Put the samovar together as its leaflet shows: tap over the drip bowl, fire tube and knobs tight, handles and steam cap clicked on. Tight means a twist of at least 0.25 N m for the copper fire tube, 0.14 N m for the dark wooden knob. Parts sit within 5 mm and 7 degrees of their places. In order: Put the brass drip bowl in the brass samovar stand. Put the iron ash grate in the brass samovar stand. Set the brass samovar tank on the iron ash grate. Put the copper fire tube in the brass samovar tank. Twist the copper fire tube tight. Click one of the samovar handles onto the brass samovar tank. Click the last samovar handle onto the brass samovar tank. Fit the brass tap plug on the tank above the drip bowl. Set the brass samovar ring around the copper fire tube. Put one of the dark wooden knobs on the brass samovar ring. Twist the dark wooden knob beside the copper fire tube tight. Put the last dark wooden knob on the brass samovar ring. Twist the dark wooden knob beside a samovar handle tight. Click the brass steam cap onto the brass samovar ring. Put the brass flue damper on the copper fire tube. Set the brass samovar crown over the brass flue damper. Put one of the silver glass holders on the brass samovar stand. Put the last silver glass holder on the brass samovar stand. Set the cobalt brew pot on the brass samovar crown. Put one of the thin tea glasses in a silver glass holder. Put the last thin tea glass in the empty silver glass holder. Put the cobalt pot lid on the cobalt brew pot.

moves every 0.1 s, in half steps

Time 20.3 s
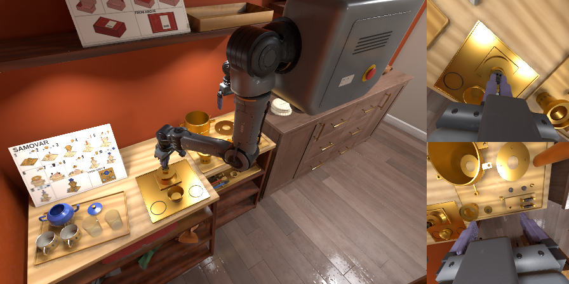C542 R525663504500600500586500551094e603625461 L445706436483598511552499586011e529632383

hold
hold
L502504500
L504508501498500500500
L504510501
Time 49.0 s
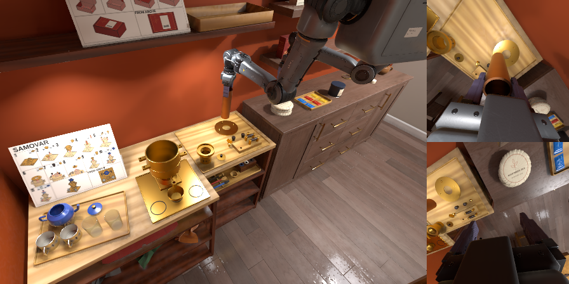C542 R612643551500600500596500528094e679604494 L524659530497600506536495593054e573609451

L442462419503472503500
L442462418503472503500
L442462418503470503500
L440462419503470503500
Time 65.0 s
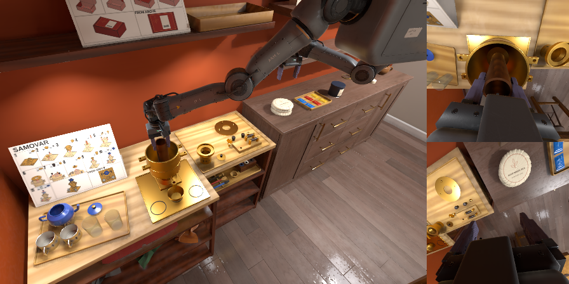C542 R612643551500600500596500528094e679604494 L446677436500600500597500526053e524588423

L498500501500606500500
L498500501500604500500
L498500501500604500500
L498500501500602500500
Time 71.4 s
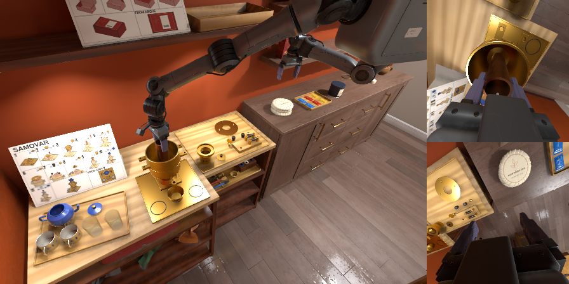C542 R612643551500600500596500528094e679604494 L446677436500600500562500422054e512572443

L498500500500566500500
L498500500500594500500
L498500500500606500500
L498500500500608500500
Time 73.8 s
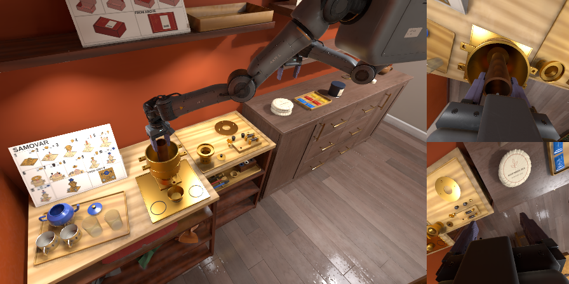C542 R612643551500600500596500528094e679604494 L446678436500600500584500554054e528591426

L498500501500606500500
L498500501500606500500
L498500501500606500500
L498500501500604500500
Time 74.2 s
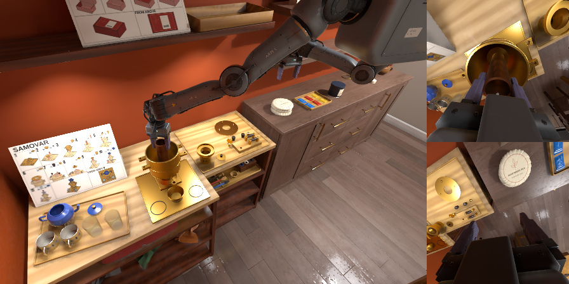C542 R612643551500600500596500528094e679604494 L446678436500600500597500475054e521584422

L498500501500604500500
L498500501500602500500
L498500501500586500500
L498500501500566500500
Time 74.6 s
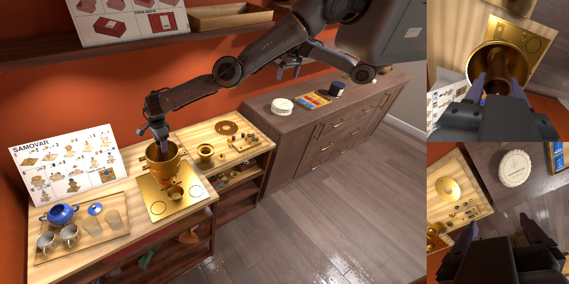C542 R612643551500600500596500528094e679604494 L446678436500600500557500418054e516578422

L498500501500536500500
hold
hold
L498500500500498500510
L498500500500498500509
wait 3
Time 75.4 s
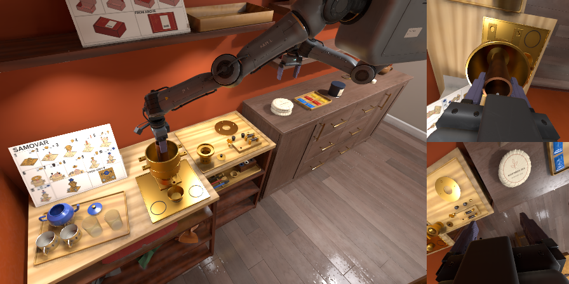C542 R612643552500600500596500528094e679604494 L446678436500600500548500412054e515577423

hold
hold
hold
L500500502500496500500
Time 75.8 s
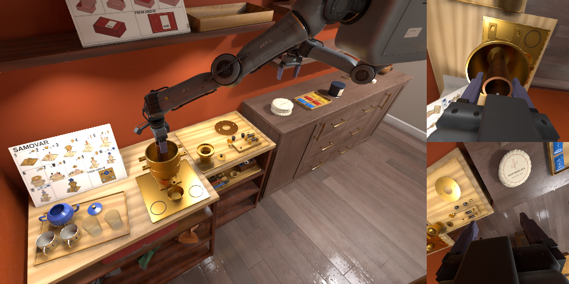C542 R612643551500600500596500528094e679604494 L445678436500600500549500413063e515577423

L500500502500484500500
L500500500500466500500
L500500500500434500500e518520494
L502500500500406500500
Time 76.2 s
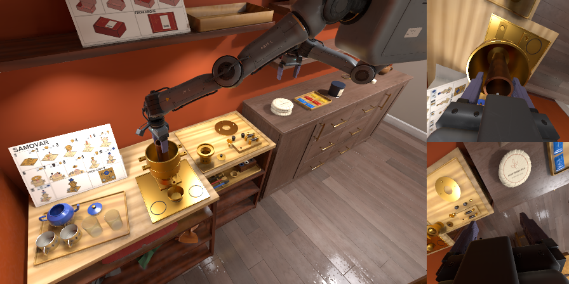C542 R612643551500600500596500528094e679604494 L445677436500600500572500430063e517579422

L502502499500394500500
L498500500500394500500
L500500500500394500500
L502500500500394500500
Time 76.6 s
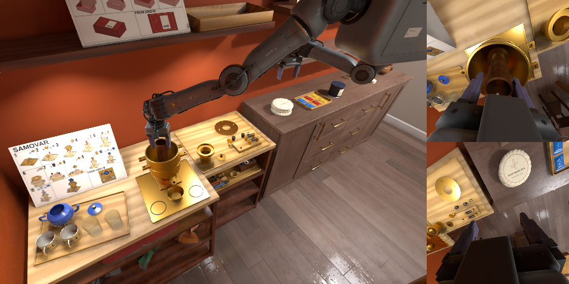C542 R612643551500600500596500528094e679604494 L445678436500600500600500504063e522585423

L502502500500394500500e533534516
L500500502500394500500
L500502500498394500500
L498500500498394500500
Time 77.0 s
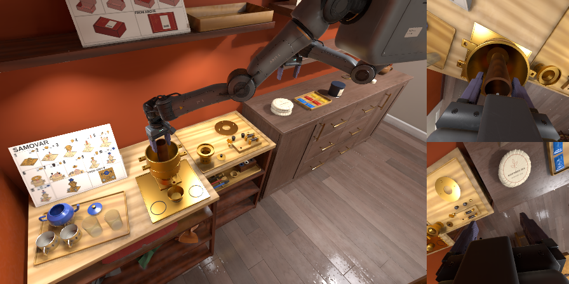C542 R612643552500600500596500528094e679604494 L446678436500600500572500569063e528591427

L500500500500394500500
L500500500500394502500
L500500500498394501500
L500500502498396500500
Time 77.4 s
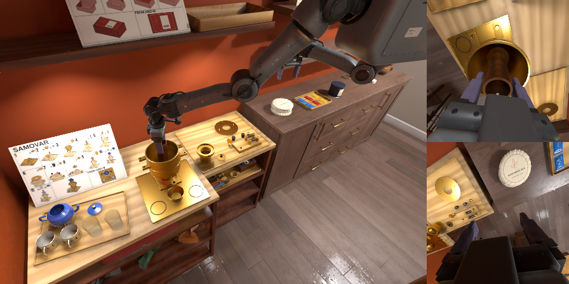C542 R612643551500600500596500528094e679604494 L446678436500600500498500600063e531594432

L500500500500396500500
L500500500500394500500
L500500500500394500500
L498500500498394500500
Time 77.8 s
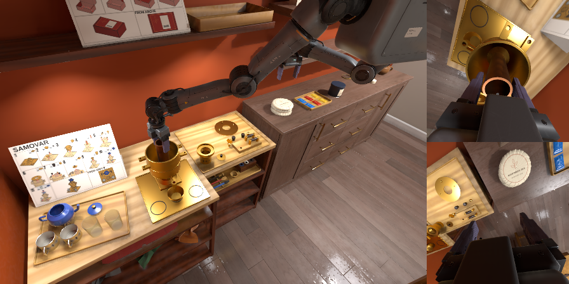C542 R612643551500600500596500528094e679604494 L446678436500600501419500559063e530593438

L498500500498394500500
L500500500498396500500
L500500500500396500500
L500498500500394500500
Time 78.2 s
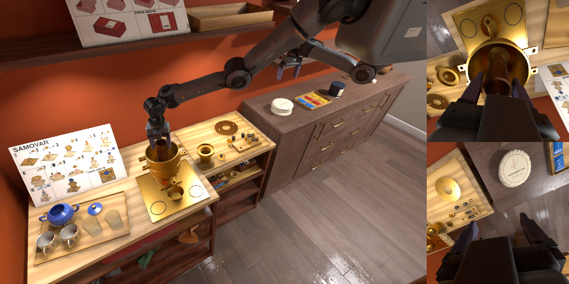C542 R612643552500600500596500528094e679604494 L445678436500600501402500482063e525588444

L500498500498394500500
L500500500498394500500
L500500500500394500500e476472504
L500500500500394500500
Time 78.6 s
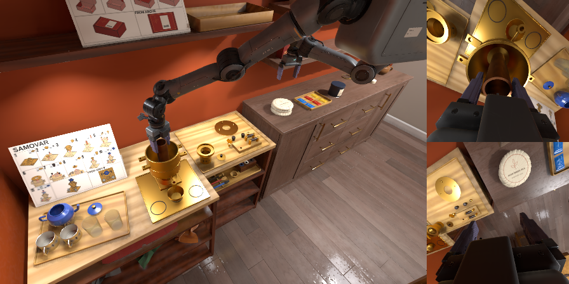C542 R612643551500600500596500528094e679604494 L446678436500600501447500415063e519581446

L500500500500396500500
L500498500500396500500
L500498500499394498500
L500500500500398498500
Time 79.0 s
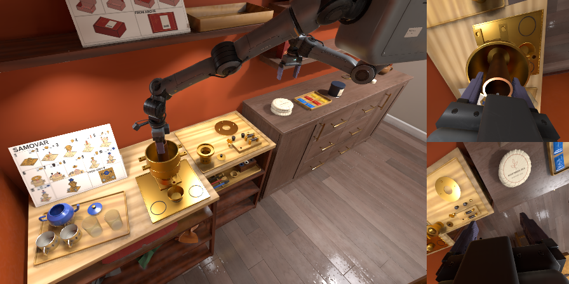C542 R612643552500600500596500528094e679604494 L446678436500600500525500403063e514574444

L498498500500412500500
L502500500500434500500
L500500500500464500500
hold
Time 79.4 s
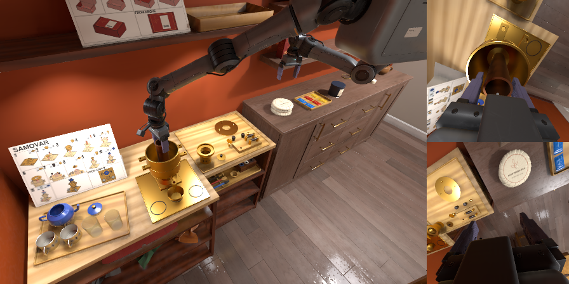C542 R612643551500600500596500528094e679604494 L445678436500600500569500427063e512572442

hold
hold
L500500500500500500494
hold
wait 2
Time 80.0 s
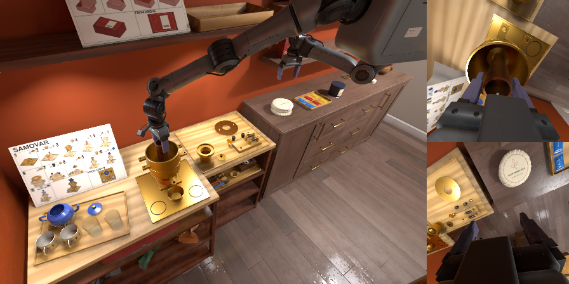C542 R612643551500600500596500528094e679604494 L446678436500600500569500428057e512572442

L500500500500500500494
hold
L498500501500500500494
hold
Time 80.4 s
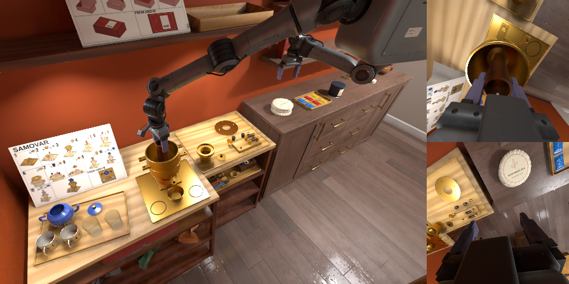C542 R612643551500600500596500528094e679604494 L446678436500600500569500428054e512572442

hold
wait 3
L500500500500504500500
L498500500500516500500
L498500501500534500500
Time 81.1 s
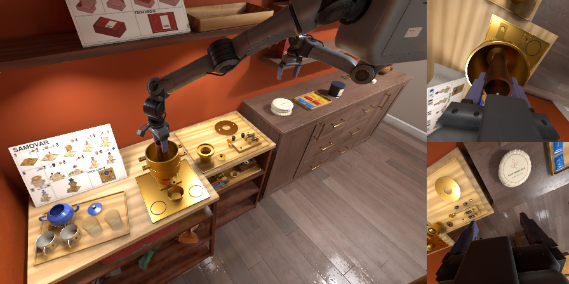C542 R612643551500600500596500528094e679604494 L446678436500600500565500424054e512572442

L498500501500566502500e513518516
L498500500500596502500
L498500500500608500500
L498500500500608500500
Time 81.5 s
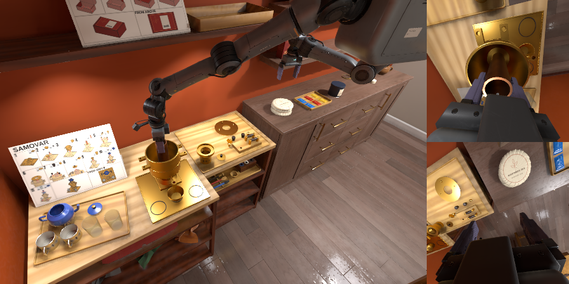C542 R612643551500600500596500528094e679604494 L446678436500600500507500400054e515576445

L498500500500606500500
L498500500500606500500
L498500500500606500500e531536501
L498502500500606500500
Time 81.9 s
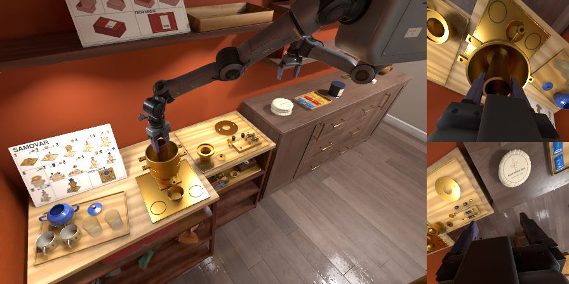C542 R612643551500600500596500528094e679604494 L446678436500600500432500427054e520582446

L498502500502606500500
L498502501502602500500
L498502500500584500500
L498502500500562500500
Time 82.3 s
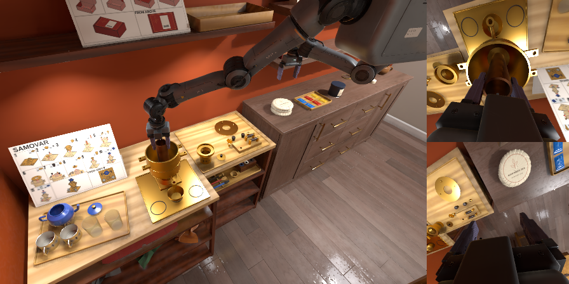C542 R612643551500600500596500528094e679604494 L446678436500600500400500493054e526588443

L500502500500536500500
L500502500500520500500
L500502502500522500500
L498500501500528500500
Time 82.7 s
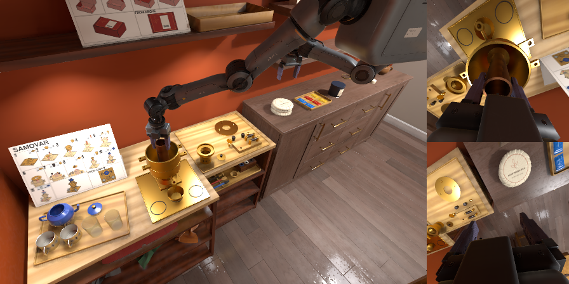C542 R612643551500600500596500528094e679604494 L446678436500600500401500516054e527590442

L498500500500532500500
L498500500502536500500
L500500500500536500500
L500500500500534500500
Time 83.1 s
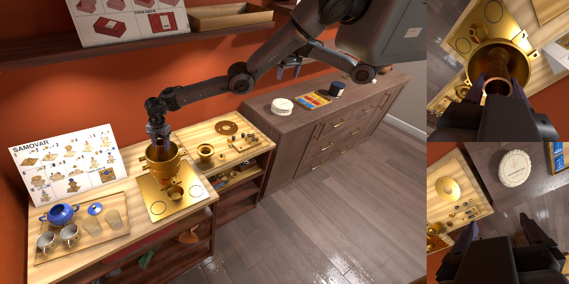C542 R612643551500600500596500528094e679604494 L446678436500600500408500540054e529592441

L500500502500526500500
L500500500500518500500
L500500500500500500500
hold
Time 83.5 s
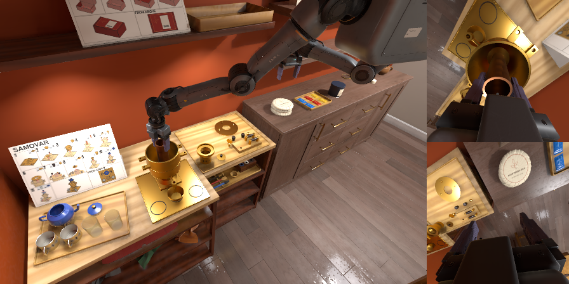C542 R612643551500600500596500528094e679604494 L446678436500600500412500548054e530592440

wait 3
L500500500500498500510
L500500500500498500509
hold
L500500500500500500500
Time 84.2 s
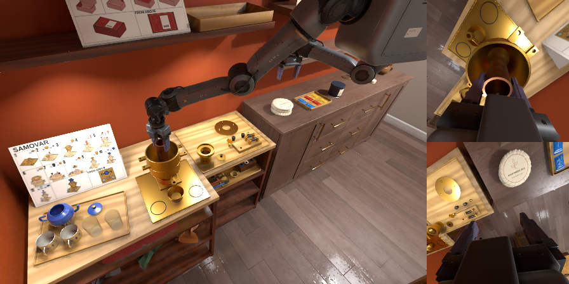C542 R612643552500600500596500528094e679604494 L446678436500600500412500547061e529592440

hold
L500500500
hold
hold
L500500500500500500531
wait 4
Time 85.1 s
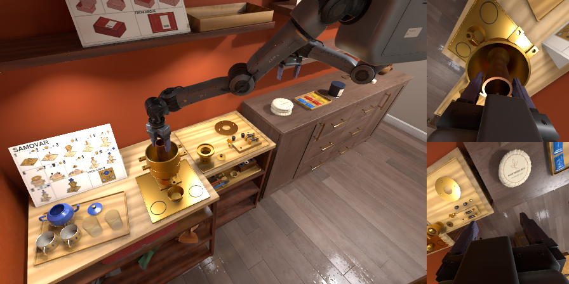C542 R612643551500600500596500528094e679604494 L446678436500600500412500547071e529592440

hold
hold
hold
L500494500
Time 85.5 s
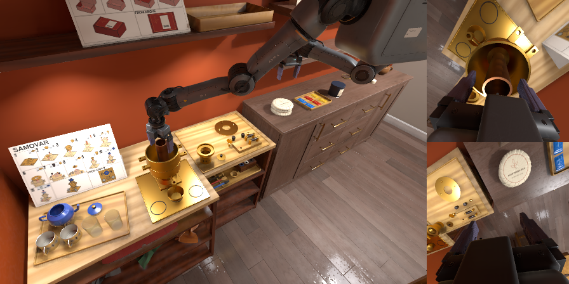C542 R612643551500600500596500528094e679604494 L446678436500600500412500547094e529592440

L500478500
L500464500
L500458500
L501458502500502500500
